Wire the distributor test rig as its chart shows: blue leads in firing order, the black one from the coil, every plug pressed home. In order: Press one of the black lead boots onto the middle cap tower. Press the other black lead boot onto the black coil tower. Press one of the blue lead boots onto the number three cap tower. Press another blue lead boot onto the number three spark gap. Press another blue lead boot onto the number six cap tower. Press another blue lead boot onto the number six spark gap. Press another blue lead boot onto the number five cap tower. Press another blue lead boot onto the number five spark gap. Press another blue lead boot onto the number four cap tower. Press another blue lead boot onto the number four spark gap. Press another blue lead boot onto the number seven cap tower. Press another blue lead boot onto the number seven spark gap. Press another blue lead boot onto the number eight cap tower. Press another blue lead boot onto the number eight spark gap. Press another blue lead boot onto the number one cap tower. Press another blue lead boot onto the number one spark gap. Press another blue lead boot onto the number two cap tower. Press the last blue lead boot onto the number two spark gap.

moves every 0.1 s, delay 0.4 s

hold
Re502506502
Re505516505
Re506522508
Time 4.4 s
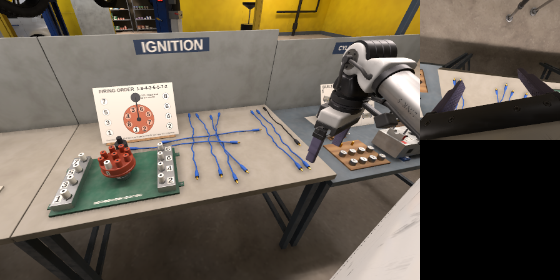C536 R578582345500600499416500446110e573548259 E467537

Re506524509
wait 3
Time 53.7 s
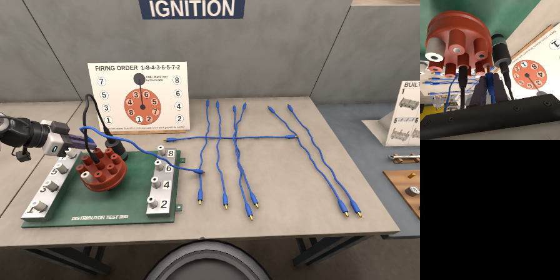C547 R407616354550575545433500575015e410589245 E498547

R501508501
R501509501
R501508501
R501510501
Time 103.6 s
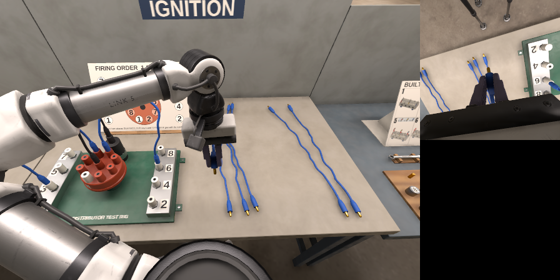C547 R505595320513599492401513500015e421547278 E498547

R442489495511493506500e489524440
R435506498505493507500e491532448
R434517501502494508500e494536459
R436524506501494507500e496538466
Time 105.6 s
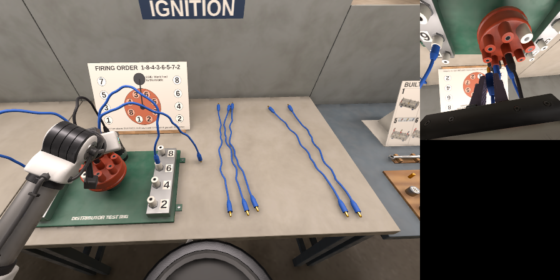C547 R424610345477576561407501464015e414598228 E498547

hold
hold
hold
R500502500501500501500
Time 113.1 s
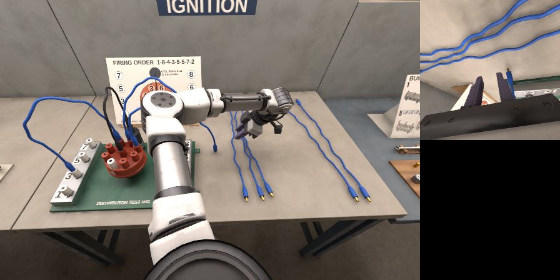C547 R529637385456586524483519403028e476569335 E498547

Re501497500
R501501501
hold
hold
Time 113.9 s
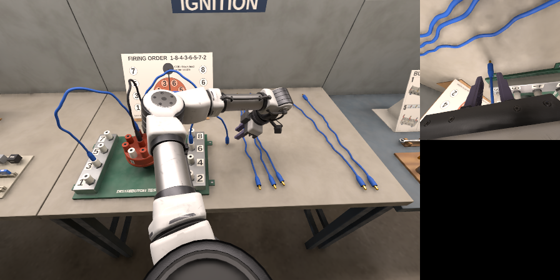C547 R529637385456586524484519403028e475569334 E498547

R496515505497497504500
R494523507496496505500
R492527508495496506500
R490526506496497505500e511513505
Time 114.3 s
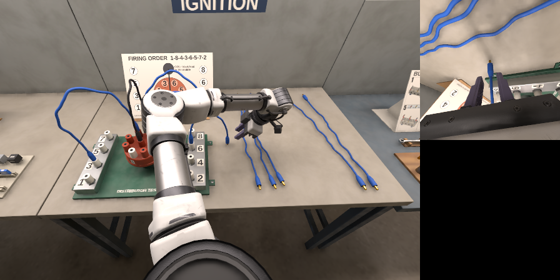C547 R529637385456586524484519403028e475569334 E498547

R489520505498498503500
R489513504
R489507502
R491503501500500500500
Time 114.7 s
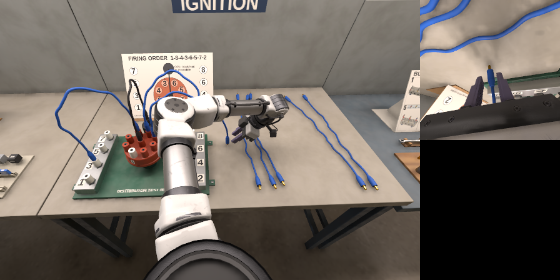C547 R526647388448584516488512401028e480575336 E498547

R495501501
hold
R499500500
R499500500500500500472
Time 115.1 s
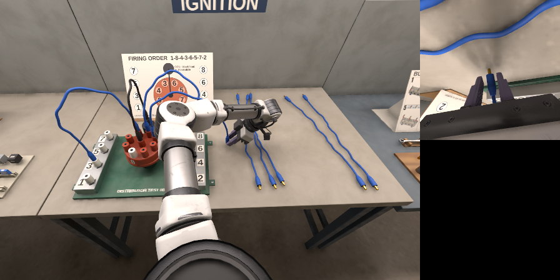C547 R522652389446583515490511401028e480577336 E498547

hold
hold
hold
hold
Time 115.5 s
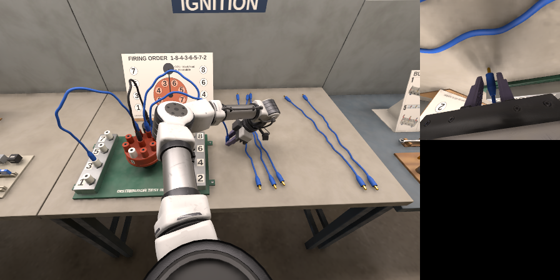C547 R521653390446583515490511401028e479578335 E498547

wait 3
R500491500
R500480499
R497468497500502500500e492479497
R492461494499506500500e484474494
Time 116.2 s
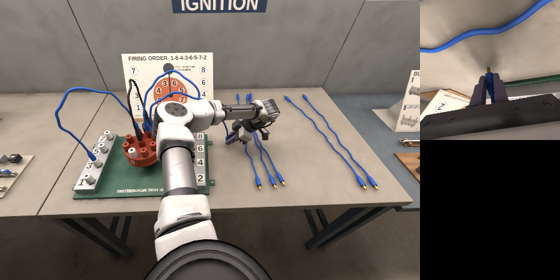C547 R521653390446583515490511401016e479578335 E498547

R483456486498514498500e464469485
R472456477497522497500e447464474
R466458471496527497500e439464464
R465459469495528498500e440467457
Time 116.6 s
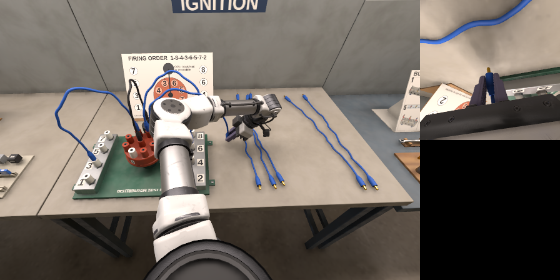C547 R520645389446583515488511401016e477573335 E498547

R465461469495528498500e443473451
R466463470495528498500e447478446
R466466471495526499500e452484444
R466469473496524500500e458490443
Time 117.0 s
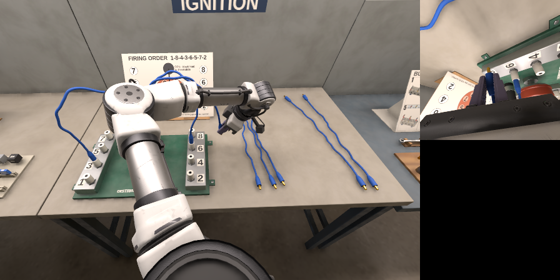C547 R511627381455585527461509408016e458559325 E498547

R466473475496522500500e463496443
R465476477496521500500e467502443
R463479479497519501500e471507445
R461482481499518501500e475511444
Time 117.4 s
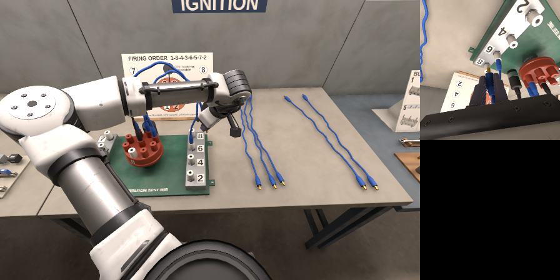C547 R496611369470588537428505430016e435549303 E498547

R459484483499517501500e478514444
R458486483500516501500e483518446
R456488485500514501500e486521449
R454490486501514501500e490523451
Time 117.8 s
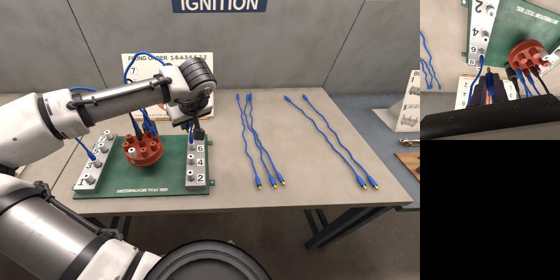C547 R481600359482590540410502456016e420549280 E498547

R452492487501513501500e493524455
R449494488502512501500e496525457
R446496489503511501500e499526462
R444499490503510501500e500528467
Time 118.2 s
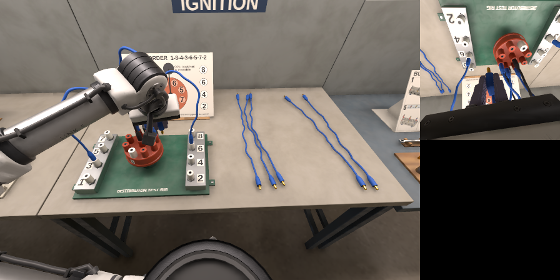C547 R464594352491589544403501478016e413557257 E498547

R441501491504510500500e502527473
R438503493504509500500e502527478
R437505494505509500500
R438505495505509500500e502521492
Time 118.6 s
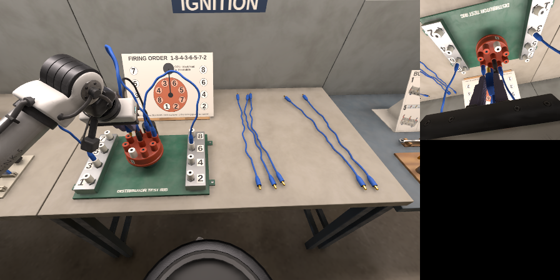C547 R442591347498588548400500496016e411567239 E498547

R440508497505510500500e501517498
R442509499505511499500e499513508
R447511502504512499500
R453513505504513499500
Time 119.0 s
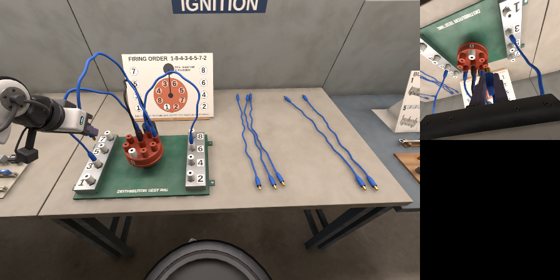C547 R417593344506584553400501510016e411580230 E498547

R461517510504515499500
R471520516503517499500
R487526525502521500500
R503532533501525500500e501501552
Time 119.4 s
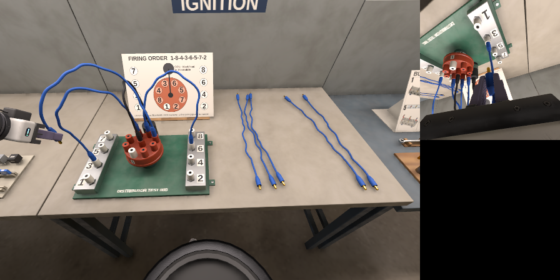C547 R392596344516580557403501526016e411586232 E498547

R517536539501526500500e504501555
R526536541500525500500
R528534537500520500500
R526528530500514501500
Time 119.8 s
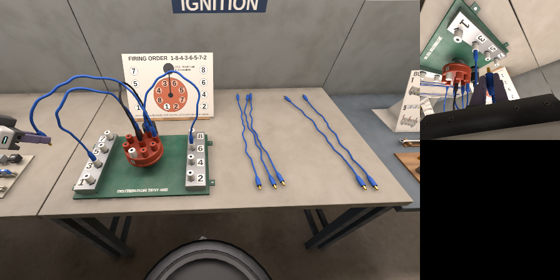C547 R380604350532577555413501549016e410589248 E498547

R521522521
R516518514500502500500
R510514507
R505510504
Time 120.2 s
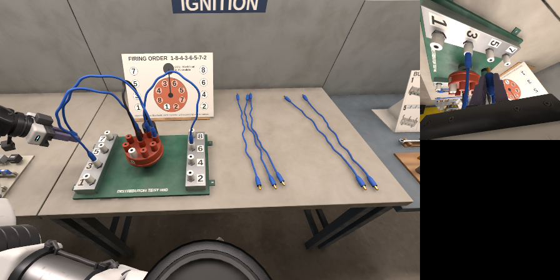C547 R389620366550577541435501576016e414590271 E498547

hold
hold
hold
R500500500
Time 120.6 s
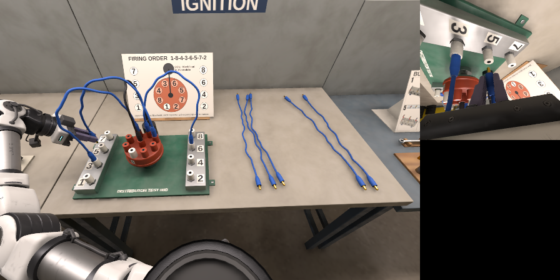C547 R396628372552577537440501580016e416594276 E498547

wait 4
R500501501500500501500
R500502502500500502500
R500504502
R500505501
R500506501
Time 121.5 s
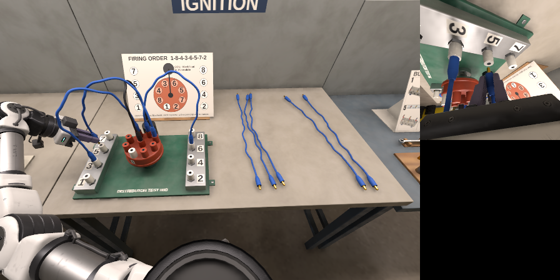C547 R396629373552577538440501580016e416595276 E498547

R500506501
R500506500e500500497
R500506500
R500505500
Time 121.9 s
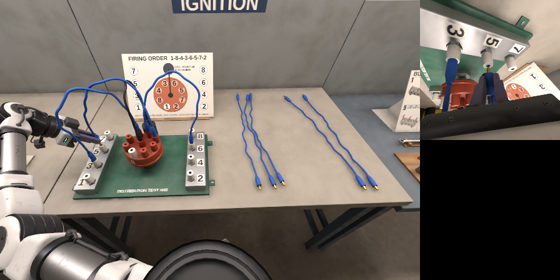C547 R396631373550578538440500580016e416595276 E498547

R500506500
R500508500
R500509500
R500509500
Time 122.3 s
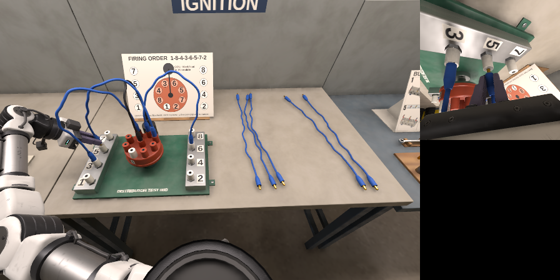C547 R396633374551577538440500580016e416596276 E498547

R500510500
R500512500
R500514500
R500514500
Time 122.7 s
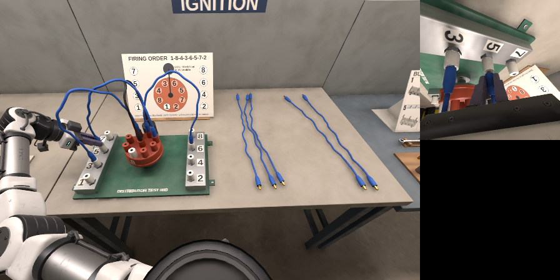C547 R396634374551577538440500580016e416597276 E498547

hold
hold
R500505500
R500501499499499501513
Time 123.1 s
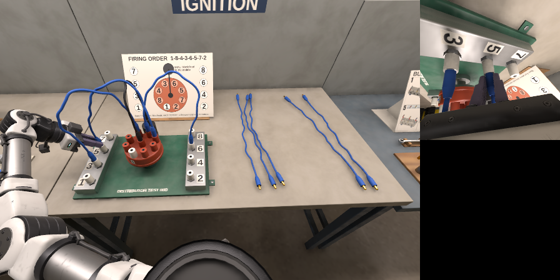C547 R396636374551577539440499580016e416598276 E498547

R500500499
hold
R500499500
R499499499
R494495496
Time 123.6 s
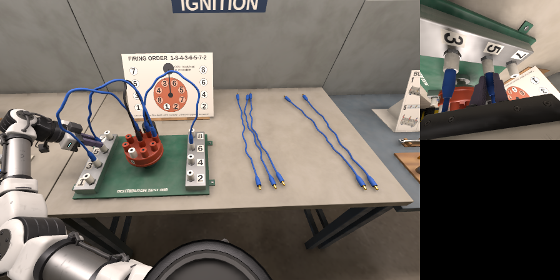C547 R397636373550577539440499580017e416598275 E498547

R487489490
R480482482499499500500
R476479474497497501500
R476478461493490503500e489486466
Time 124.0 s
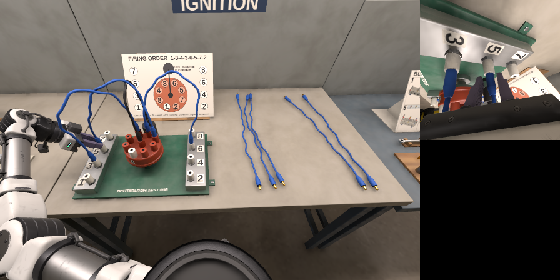C547 R396635373550578538440500580029e416597275 E498547

R480481450489483504500e488489447
R492485448486480505500e491492442
R507489455486482505500e495494449
R526493467487485505500e498495458
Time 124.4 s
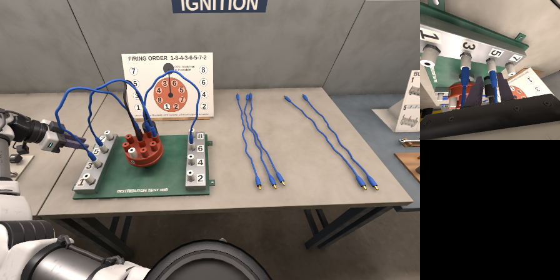C547 R387628364548579538437501577029e415594272 E498547

R542496477488489506500e500495467
R554498485489492506500e501495475
R561499491490493506500e500492487
R564500495490494506500e499490497
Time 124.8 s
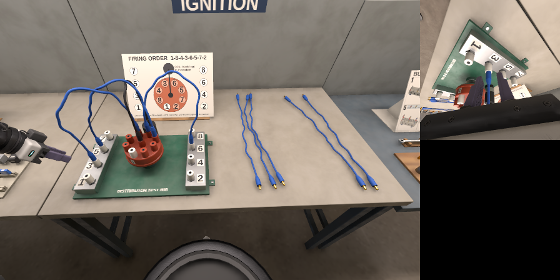C547 R386622344532589533418508557029e410590250 E498547

R565500498491496506500e499490506
R565501500492497506500e498488513
R565501501492497505500e498487523
R564502502492497505500e498486530
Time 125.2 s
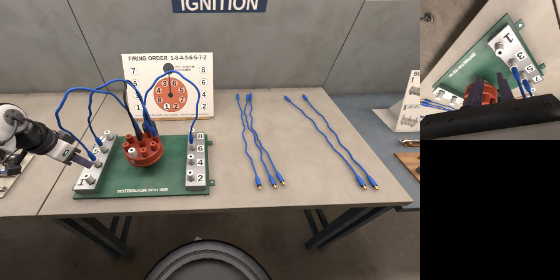C547 R409621338519596522411508545029e411587239 E498547

R564501504492498505500e499482538
R564502504491497505500
R564502504491496505500
R564503505491496505500e511485560
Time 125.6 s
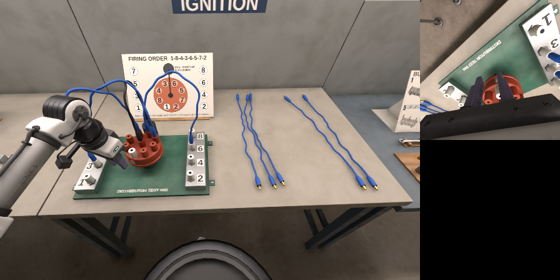C547 R439622338509599510408504538029e410581247 E498547

R563504505490495505500e516484563
R563504507490494505500e523487567
R563505508489494504500e531480567
R563506509488493504500e538476565
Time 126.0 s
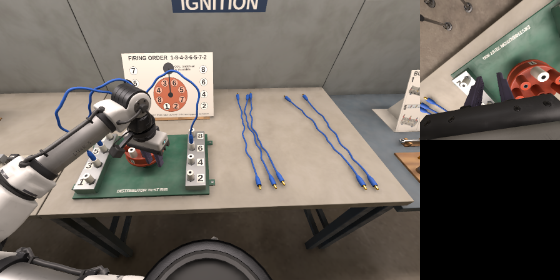C547 R462622339501600499406502534029e411575262 E498547

R562506510488492504500e543486562
R562508511487491503500e549500560
R562509512486490502500e550510554
R561510514485489501500e554513549
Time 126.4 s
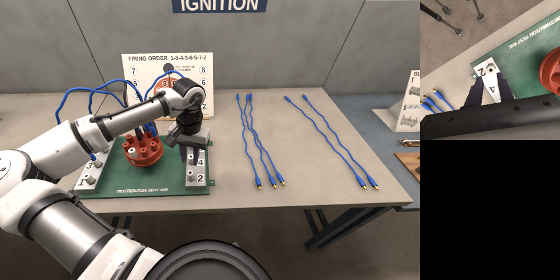C547 R489624342495598483403499526029e421568290 E498547

R561511516484489500500
R561513517484488500500
R561514518484487499500
R560516517483487498500e559527525
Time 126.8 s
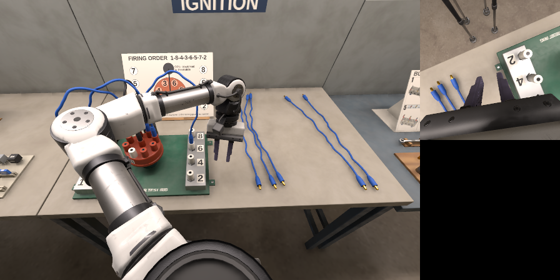C547 R515627346494593463401498513029e441566315 E498547

R559518516484488497500e559527519
R552519514486489497500e553527512
R543519511489491497500e546526507
R531519507492493497500e532519502
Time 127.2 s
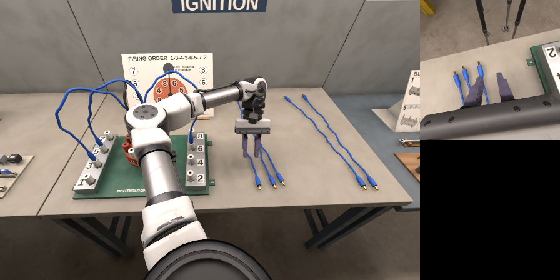C547 R544634354504578438400499493029e472579333 E498547

R521518502495495498500e520515500
R511514501498497499500
R505509500
R501505500
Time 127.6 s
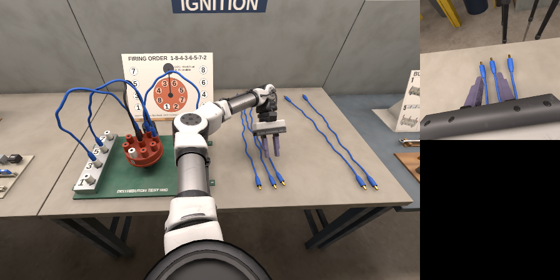C547 R562640358514567427402500481029e489587337 E498547

hold
hold
R500500500
R500500499
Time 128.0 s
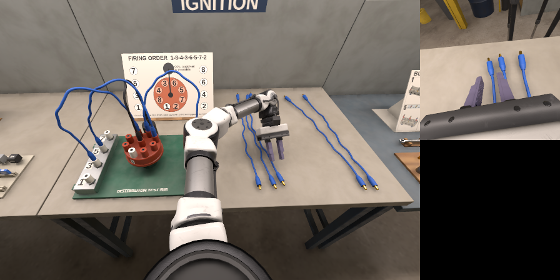C547 R566645358517564425403500478029e495591337 E498547

R502503493
R503506486500499499500
R505510478
R505512475500498500500
R505514476
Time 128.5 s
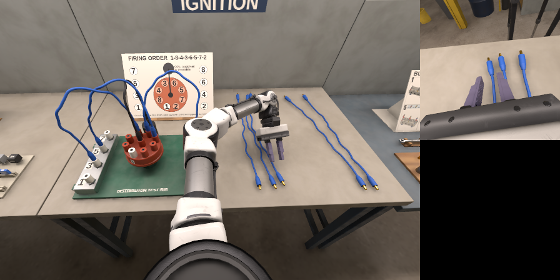C547 R566646358517565426403500478029e494592337 E498547

R504514482e491506497
R503513488e498505499
R501512494e500505499
R501509498
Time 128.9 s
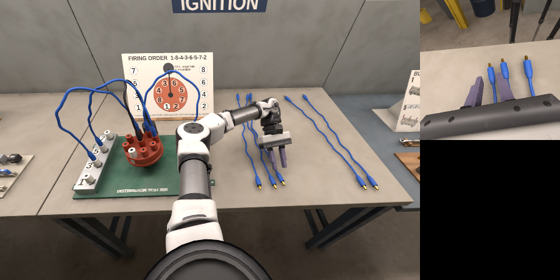C547 R568650348519565426403500476029e488596335 E498547

R500505500
R500502500
hold
R500500500500500500472
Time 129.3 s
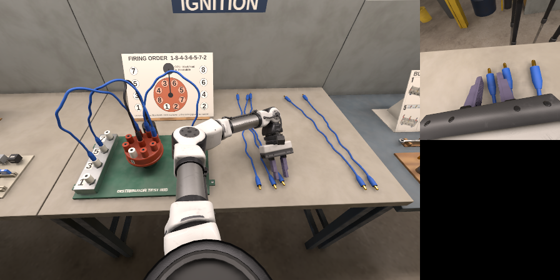C547 R569655344519564426403500476029e487597335 E498547

hold
hold
hold
hold
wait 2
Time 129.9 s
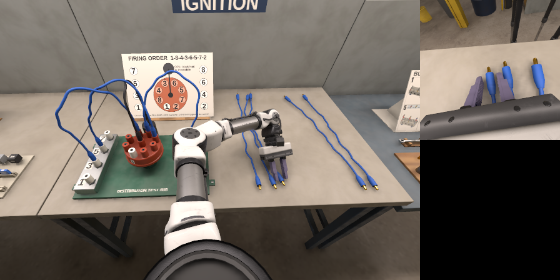C547 R569656344519564426403501475029e487598335 E498547

hold
R500491500
R499480500
R497467499502500500500
R492459497505501501500e482472501
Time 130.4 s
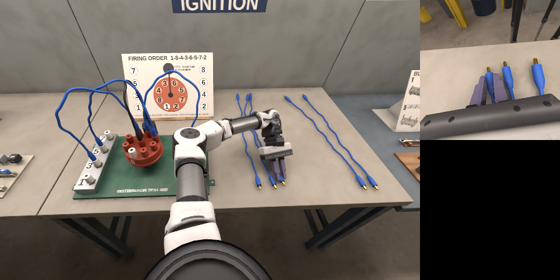C547 R569656344519564426403501476015e487598335 E498547

R480454494513503503500e470457499
R469451491521505505500
R461451489525506506500
R459451489527506506500
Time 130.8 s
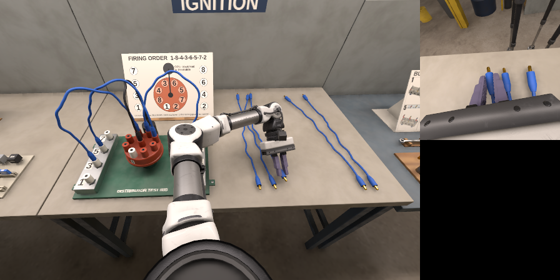C547 R568647344519566427403501476015e485595335 E498547

R456454489527506505500e456444473
R454455490527506504500e455446465
R450459490526506503500e452454457
R447463491525506502500e450465450
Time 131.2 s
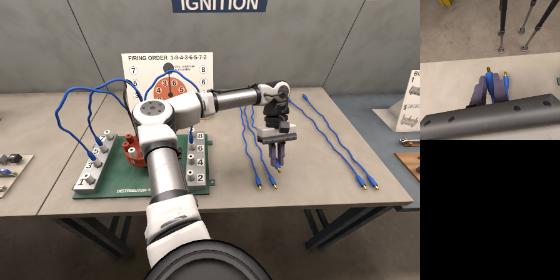C547 R555626340510586450402501483015e470574333 E498547

R443467492523505502500e447477443
R441471493522505501500e448489437
R439475494520504500500e448503431
R437478495519504500500e451516427
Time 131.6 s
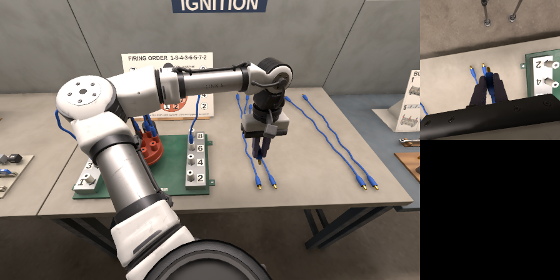C547 R535608336503599487400502492015e450553318 E498547

R436482495517503499500e456528423
R435485496516503499500e464537421
R435488498515503499500e473544422
R434490500515503499500
